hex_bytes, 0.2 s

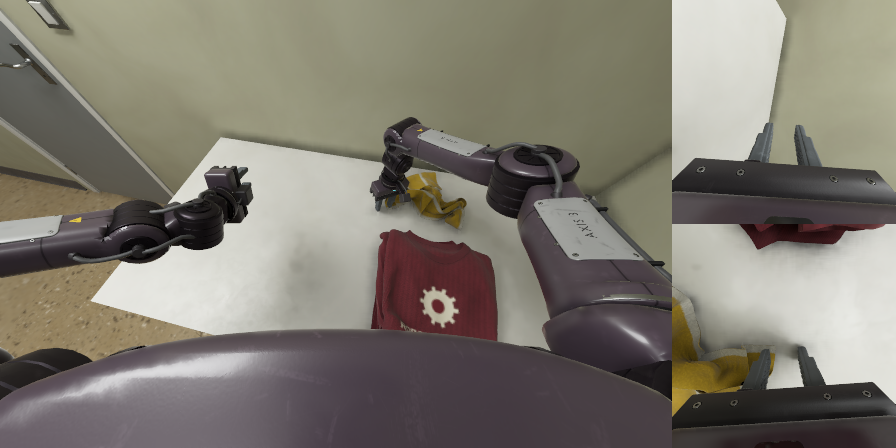R 169 632 478, 0 100 0, -93 0 -36, 36. L -223 401 386, 0 42 91, 0 -91 42, 28. Base. Head 0 57. Camera 1446, 0 84 54, 100 0 0

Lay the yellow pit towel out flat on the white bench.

7EB845807800800800AD4800800800800800800BF5800800800800800
